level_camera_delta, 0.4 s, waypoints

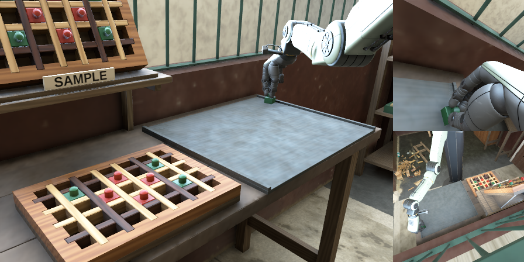R 286 342 1259, 0 100 0, -15 0 99, 9, tips 20 41 149, 31 67 150, 8 71 149, -14 49 79. Base. Camera 393, 1 37 93, 100 -3 0

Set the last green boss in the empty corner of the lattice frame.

R500469498500500501491t500509498i499498498m500495498r500500495 B500500500
